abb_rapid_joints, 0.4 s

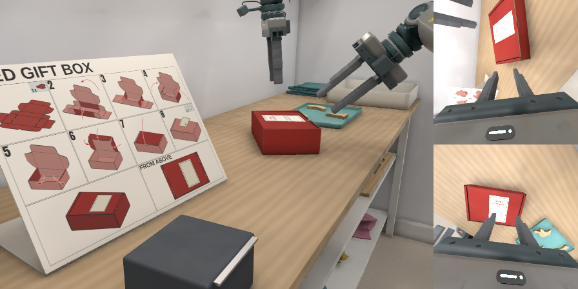R joints 89 25 -119 68 104 -68 27, 698 -228 181, -10 -2 -99, 21 -98 0, 56. L joints 30 12 -70 112 -10 -89 -12, 564 -49 151, 72 -10 -69, -69 -15 -70, 44. Torso joints 846. Base. Camera 671 899 315, 17 -94 -29, -98 -18 0
T_ROB_R: MoveAbsJ [89.2,25.1,-118.8,68.4,103.9,-67.8,27.3], vmax, fine, tool0;
T_ROB_R: g_MoveTo 55.7;
T_ROB_L: MoveAbsJ [29.8,11.6,-69.6,111.8,-9.6,-89.3,-12.4], vmax, fine, tool0;
T_ROB_L: g_MoveTo 43.6;
Set_torso [845.9];
Set_base [0.0,0.0,0.0];

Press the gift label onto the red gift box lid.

T_ROB_R: MoveAbsJ [89.4,25.0,-118.8,68.4,103.9,-68.0,27.3], vmax, fine, tool0;
